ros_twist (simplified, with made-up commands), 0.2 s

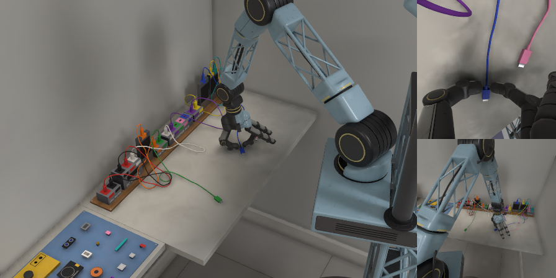R 511 -366 828, -16 -4 -99, -90 -41 17, 14, tips 0 -20 157, 30 125 157, 0 17 160, -30 125 157. Base. Camera 122 1434 2290, 22 -76 -61, -96 -27 -2

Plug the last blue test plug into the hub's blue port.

twist: {linear: {x: 0.001, y: -0.001, z: -0.016}, angular: {x: 0.00, y: 0.00, z: 0.00}}
gripper: {position: 0.014}
thumb: {thumb_x: 0.000, thumb_y: 0.000, thumb_z: 0.000}
index: {index_x: 0.000, index_y: 0.000, index_z: 0.000}
middle: {middle_x: 0.000, middle_y: 0.000, middle_z: 0.000}
ring: {ring_x: 0.000, ring_y: 0.000, ring_z: 0.000}
cmd_vel: {linear: {x: 0.000, y: 0.000}, angular: {z: 0.00}}
